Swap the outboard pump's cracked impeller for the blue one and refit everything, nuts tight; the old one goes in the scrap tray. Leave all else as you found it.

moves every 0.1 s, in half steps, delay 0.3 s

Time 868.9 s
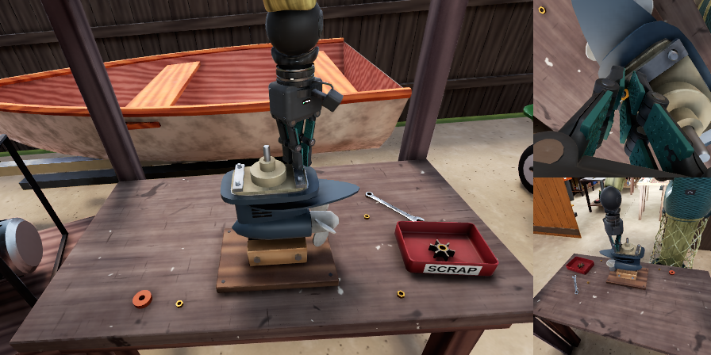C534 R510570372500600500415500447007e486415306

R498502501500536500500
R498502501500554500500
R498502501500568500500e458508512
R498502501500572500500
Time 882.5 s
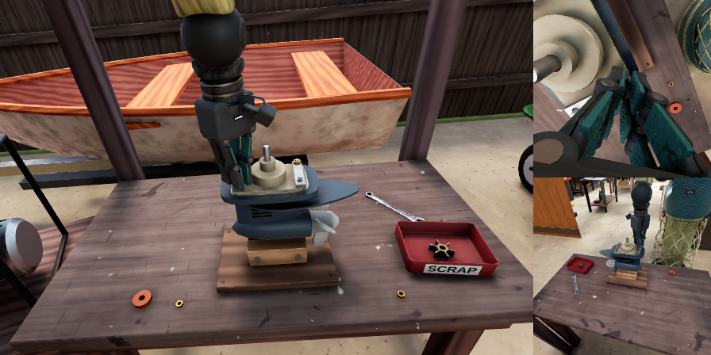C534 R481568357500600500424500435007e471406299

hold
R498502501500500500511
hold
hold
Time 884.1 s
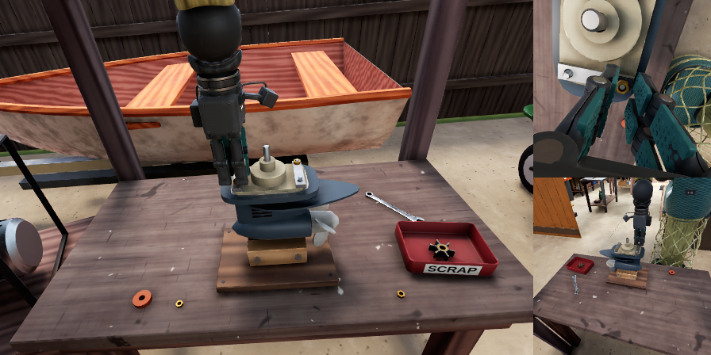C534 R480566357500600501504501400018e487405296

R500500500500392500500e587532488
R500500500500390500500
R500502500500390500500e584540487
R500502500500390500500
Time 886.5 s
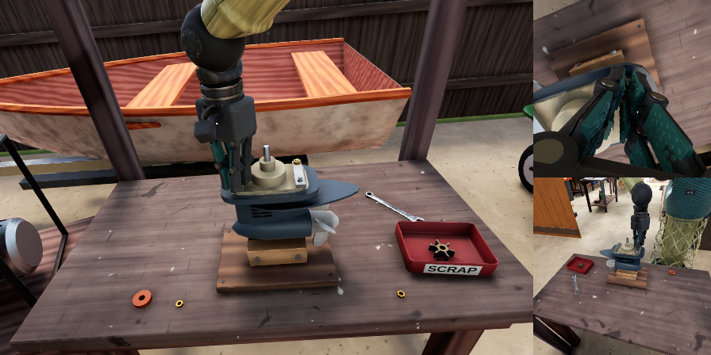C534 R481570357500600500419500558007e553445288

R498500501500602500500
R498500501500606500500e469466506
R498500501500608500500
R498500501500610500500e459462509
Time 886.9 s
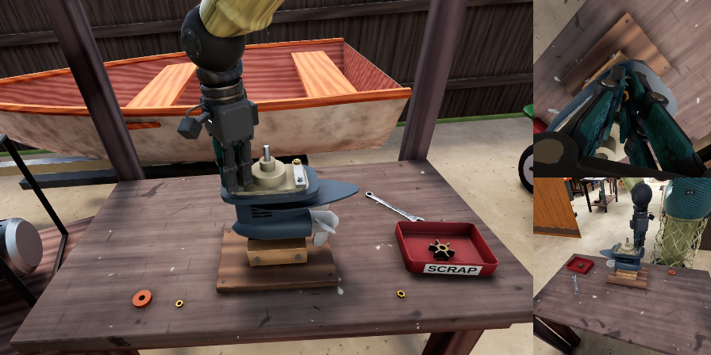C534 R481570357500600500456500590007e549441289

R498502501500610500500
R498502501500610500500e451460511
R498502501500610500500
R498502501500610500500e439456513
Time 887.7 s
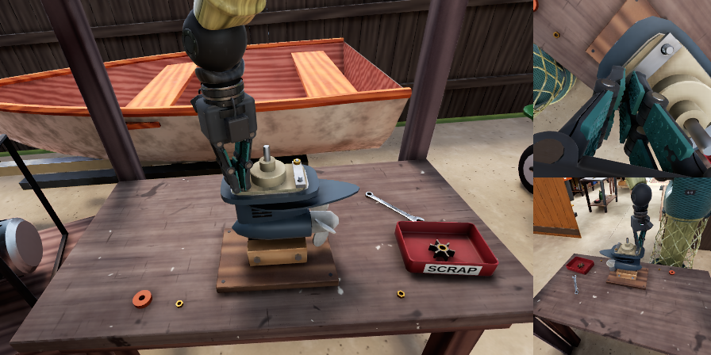C534 R481570357500600500593500537007e530424292

R498502501500610500500
R498502501500612500500e418472513
R498502501500612500500
R498502501500610500500
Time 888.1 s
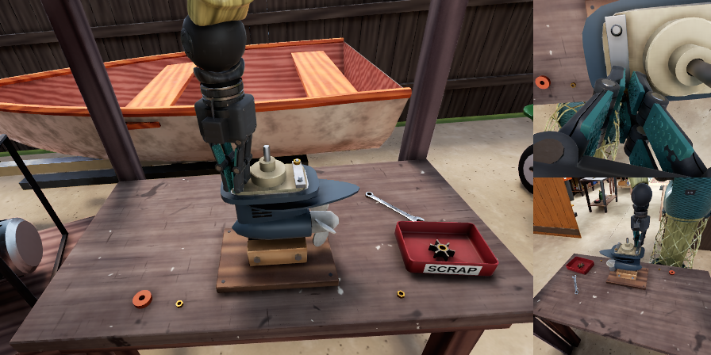C534 R481570357500600500590500456007e513414295

R498502501500610500500e423484513
R498502501500612500500
R498502501500610500500
R498502501500610500500e430494509
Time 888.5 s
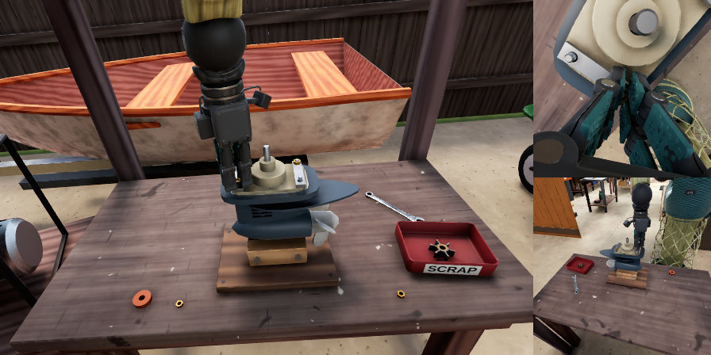C534 R481570357500600500527500404007e495409297

R498502501500610500500
R498500501500610500500
R498500501500582500500e443500509
R498500501499538498500
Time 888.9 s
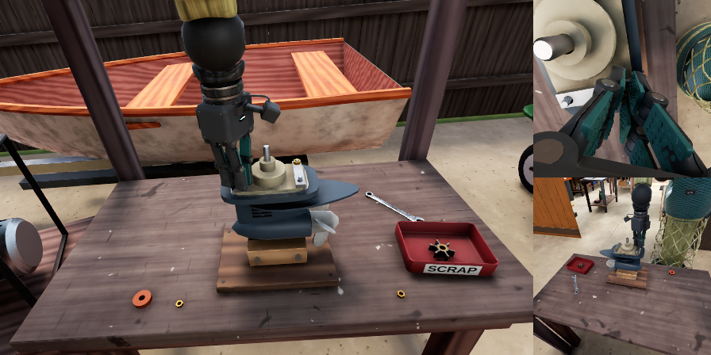C534 R481570357500600500447500415007e479407299

hold
R498500501500500500500
hold
R498500501500498500511
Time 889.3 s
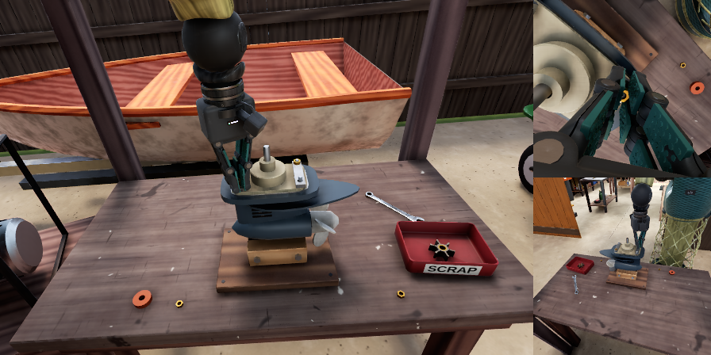C534 R481570357500600500409500458007e468407301

hold
hold
hold
hold
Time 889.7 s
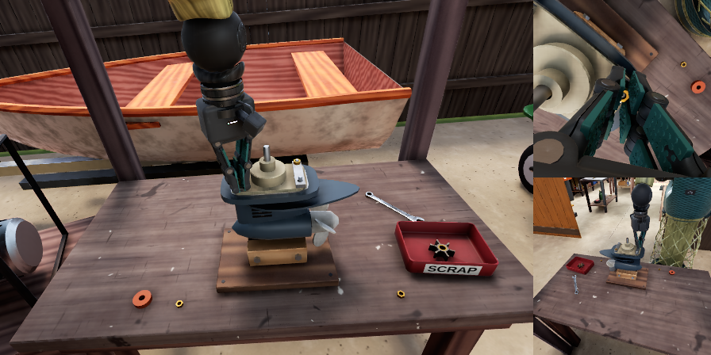C534 R481570357500600500409500459009e468407301

R500498500500470500500e525498495
R499492498500426500500
R499488498500396500500
R498486497500390500500e573494480
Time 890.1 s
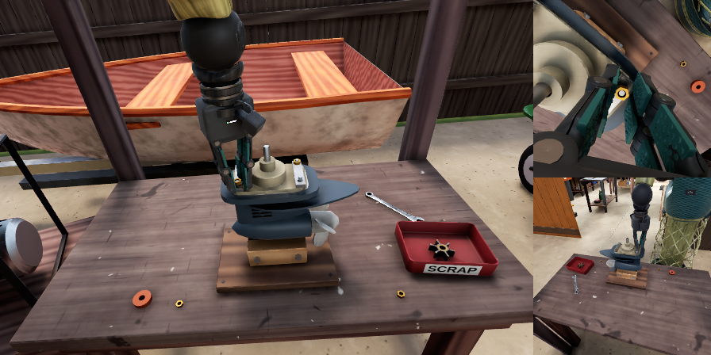C534 R481569357500600500410500456018e467407300

R496490497500390500500e580500483
R498496501500390500500e580506488
R500500500500390500500
R500500500500392500500
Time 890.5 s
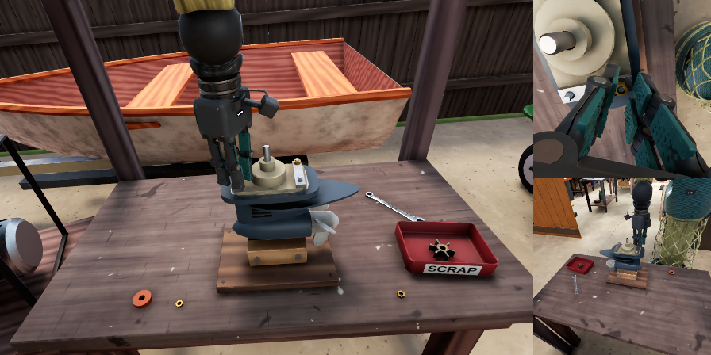C534 R480567357500600500464500407018e480405297

R500500500500390500500e584522487
R500500500500390500500
R500500500500390500500e587532488
R498500501500390500500
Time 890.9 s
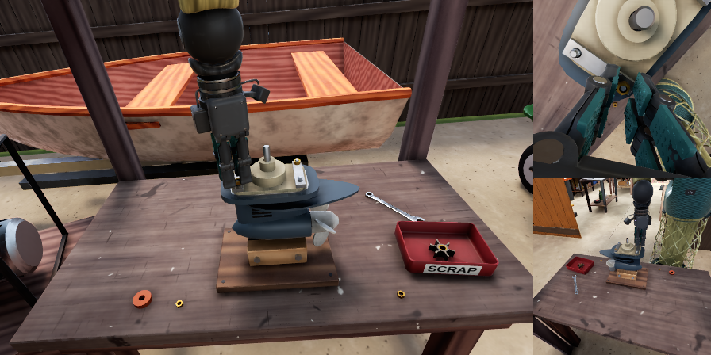C534 R480567357500600501546501411018e497407295

R497500499500392500500e584542487
R497500499500390500500
R500502500500390500500
R500500500500390500500e571548488
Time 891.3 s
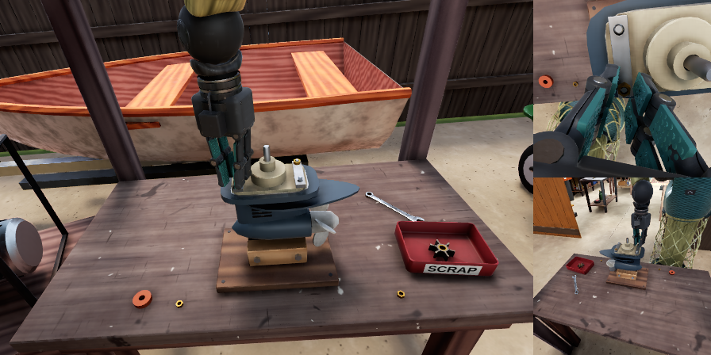C534 R480567357500600501597500474018e516414293

R497500499500390500500
R500500500500390500500e559548490
R500500500500388500500
R498500501500390500500e548544492
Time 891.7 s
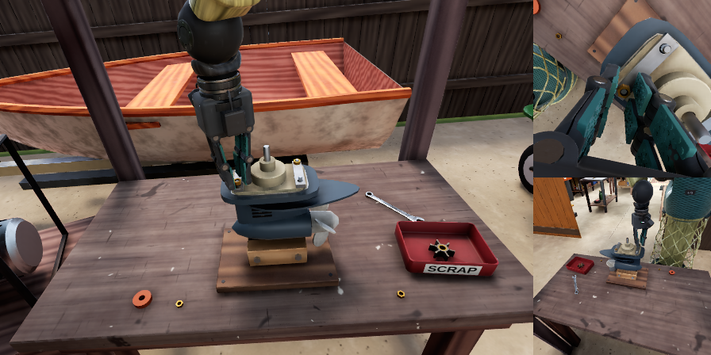C534 R480567357500600501584500554018e532424291

R497502499500392500500
R500504500500394500500e538542495
R500508500500394500500
R503510501500394500500e529540498
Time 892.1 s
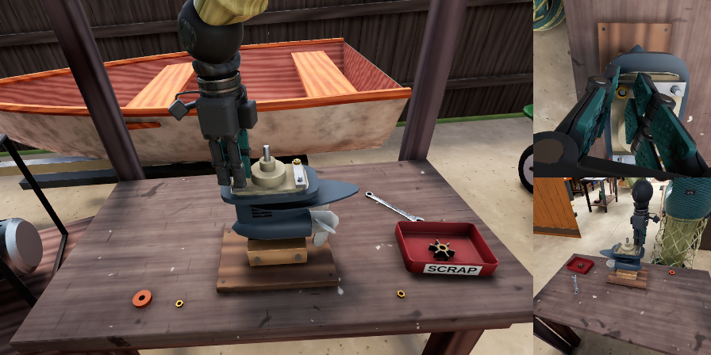C534 R480567357500600500517500599018e544434289

R501510502500404500500e526536497
R500508500500422500500e518528499
R500506500500448500482e512516500
R497502499500476500500
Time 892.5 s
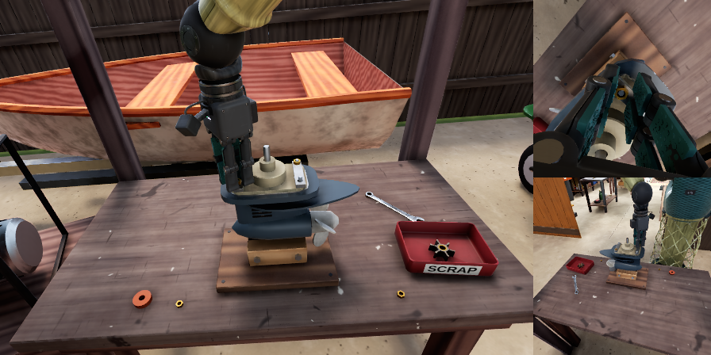C534 R481569357500600500441500581018e551442288

hold
hold
R498502501500512500500
R498502501500536500500
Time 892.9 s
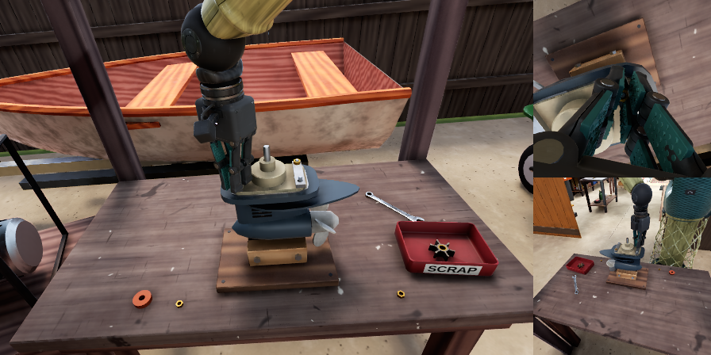C534 R481570357500600500418500558008e554446288

R498502501500562500500e470464508
R498502501500586500500e451444511
R498502501500602500500
R498502501500608500500
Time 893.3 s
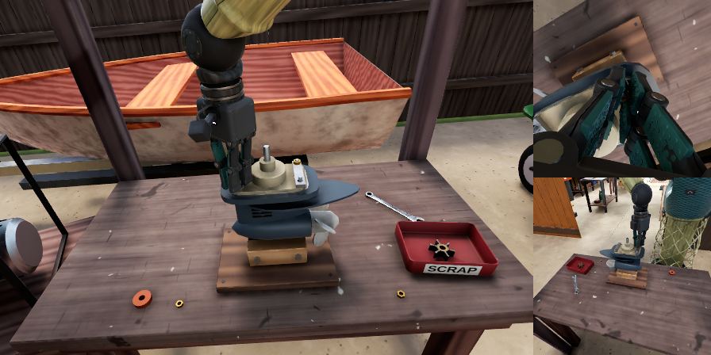C534 R481570357500600500430500571007e553445288

R498502501500612500500e455458509
R498502501500612500500
R498502501500612500500e445458512
R498502501500612500500
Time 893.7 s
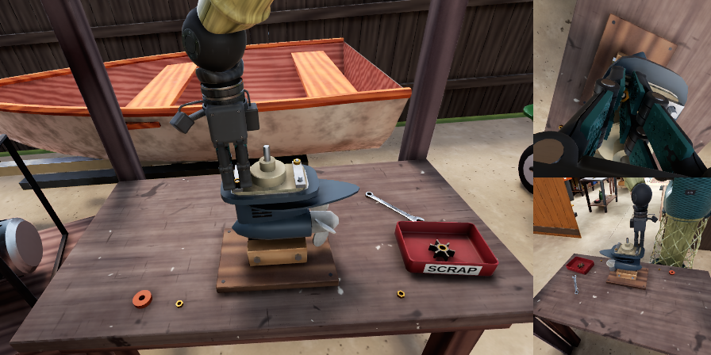C534 R481570357500600500498500600007e543434290

R498502501500612500500e436456513
R498502501500612500500
R498502501500612500500e424458515
R498502501499612498500
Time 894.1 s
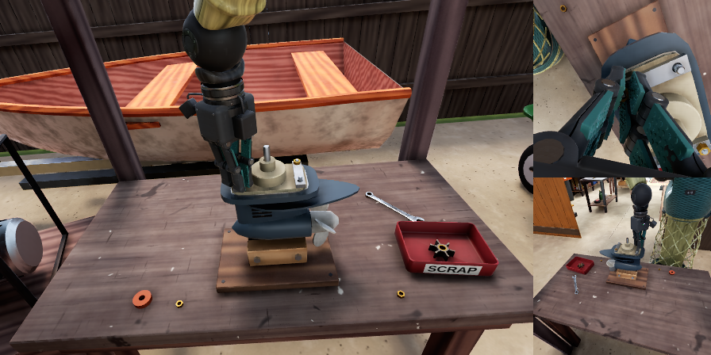C534 R481570357499600500573500569007e531425292

R498502501499612498500e416464517
R498502501500612500500
R498502501500612500500
R498502501500612500500
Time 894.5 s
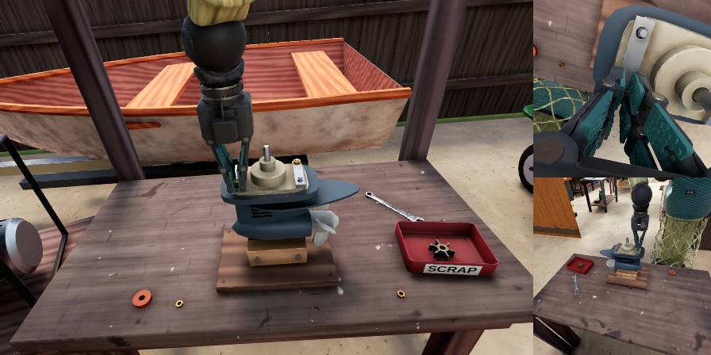C534 R481570357500600500600500492007e515415295

R498502501500612500500e423484513
R498502501500612500500
R498502501500612500500
R498502501500610500500
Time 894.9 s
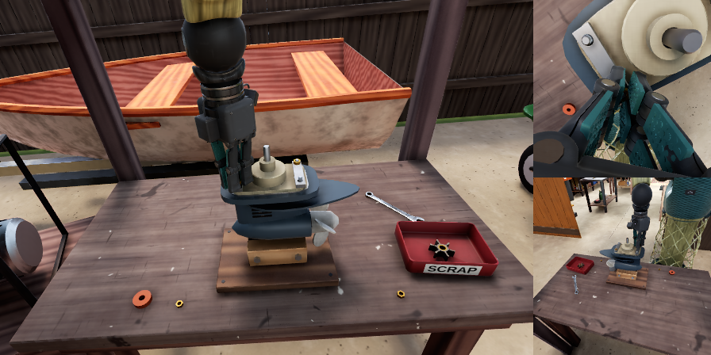C534 R481570357500600500561500421007e497409297

R498502501500608500500e432496510
R498502501500604500500
R498502501500600500500e445500508
R498502501500602500500
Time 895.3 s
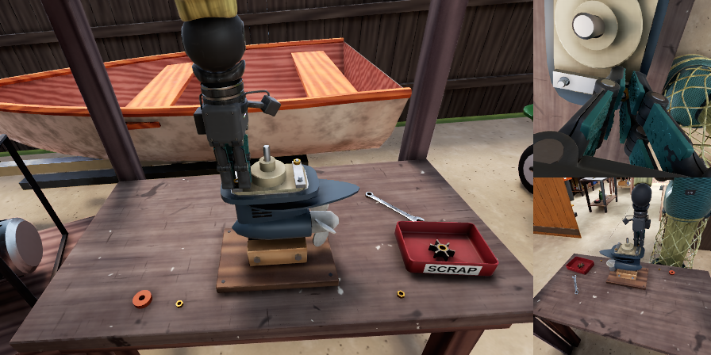C534 R481570357500600500482500402007e481407299

R498502501500600500500e436506508
R498502501499566498500
hold
R498502501500504500500
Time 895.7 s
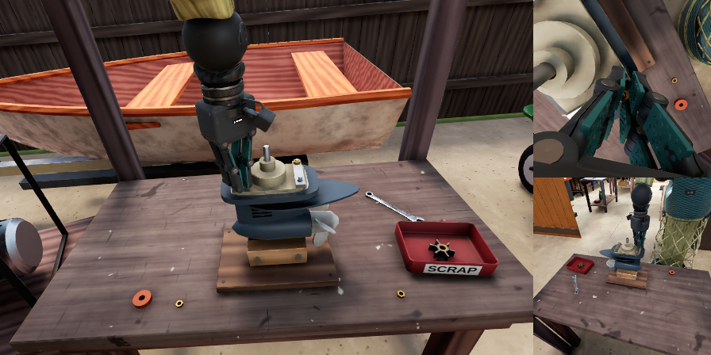C534 R481570357499600500419500442007e468407300

hold
R498502501500498500511
hold
hold
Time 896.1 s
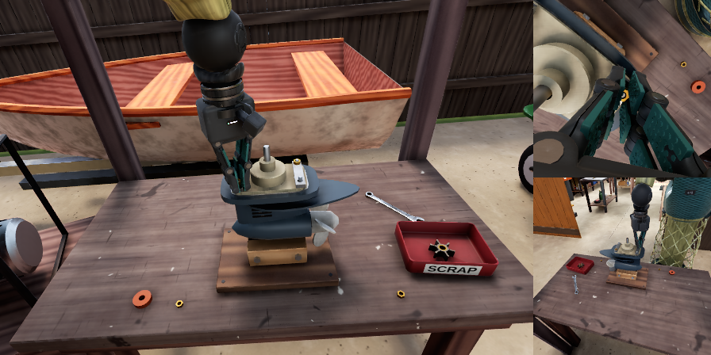C534 R481570357500600500409500459007e462407301

hold
R498502501500490500500
R500496500500452500500e537494493
R499492498500410500500
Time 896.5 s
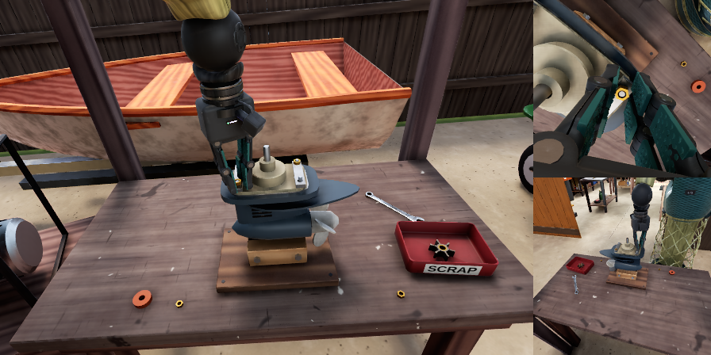C534 R481569357500600501409500459018e462407301

R499488498500392500500
R496488497500388500500e575492483
R497492499500390500500e579498486
R500498500500390500500e578504489
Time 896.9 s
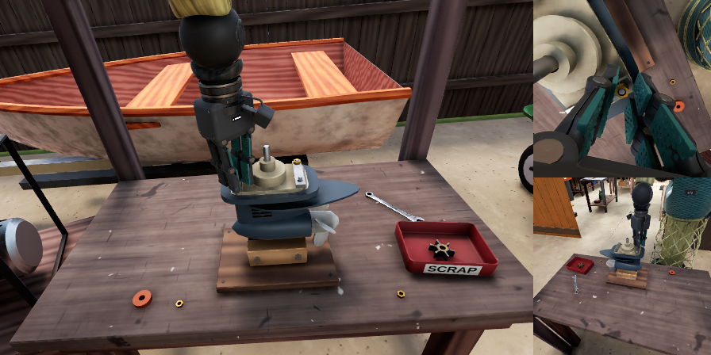C534 R481568357500600500436500423018e468406300

R500502500500390500500
R500500500500390500500
R500500500500392500500e581518489
R499500498500390500500
